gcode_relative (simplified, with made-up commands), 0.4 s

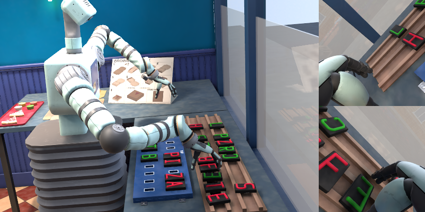R 498 -260 63, 0 1 -100, 100 -7 0, 81, tips 13 -9 104, 18 88 105, 4 88 105. L 378 420 157, 1 0 -100, -100 0 -1, 81, tips 13 9 104, 18 -87 105, 3 -89 105. Base. Camera 350 -1604 743, 0 95 -30, 100 -2 -8

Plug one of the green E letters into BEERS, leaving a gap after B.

T1 G91 G1 X17.8 Y-1.6 Z-5.1 A0.1 B0.0 C-0.5 S80.6
T2 G91 G1 X-0.2 Y0.2 Z0.3
